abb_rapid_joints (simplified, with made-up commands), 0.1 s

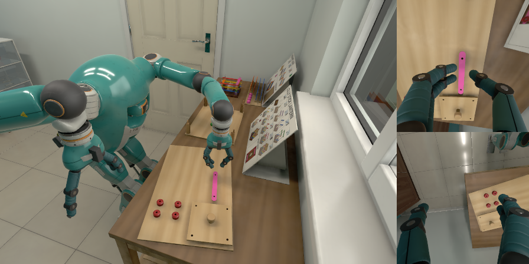R joints 116 122 -68 111 113 -104 -70, 365 -471 251, 0 0 -100, 0 100 0, 126, tips 0 -75 146, 12 74 147, -12 74 147. L joints 120 15 -68 52 -96 94 78, 571 -107 92, 0 0 -100, 96 27 0, 22, tips 0 20 146, 12 -19 146, -12 -19 147. Torso joints 348. Base. Camera 720 -710 666, -29 77 -57, 93 37 3
T_ROB_R: MoveAbsJ [116.1,122.1,-67.9,110.9,112.8,-103.5,-70.1], v10, fine, tool0;
T_ROB_R: g_MoveTo 126.1;
T_ROB_R: Set_thumb [0.0,-74.9,145.6];
T_ROB_R: Set_index [11.5,73.7,146.7];
T_ROB_R: Set_middle [-11.5,73.6,146.7];
T_ROB_L: MoveAbsJ [120.0,14.5,-67.9,51.6,-95.8,94.5,77.9], v10, fine, tool0;
T_ROB_L: g_MoveTo 22.4;
T_ROB_L: Set_thumb [0.0,20.4,145.7];
T_ROB_L: Set_index [11.5,-18.9,146.1];
T_ROB_L: Set_middle [-11.5,-19.3,146.7];
Set_torso [347.7];
Set_base [0.0,0.0,0.0];

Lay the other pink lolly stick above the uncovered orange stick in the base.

T_ROB_L: MoveAbsJ [118.5,14.1,-68.7,51.8,-96.6,93.0,78.1], v150, fine, tool0;
T_ROB_L: g_MoveTo 22.6;
T_ROB_L: Set_thumb [0.0,20.1,145.6];
T_ROB_L: Set_index [11.5,-19.0,146.1];
T_ROB_L: Set_middle [-11.5,-18.7,146.6];
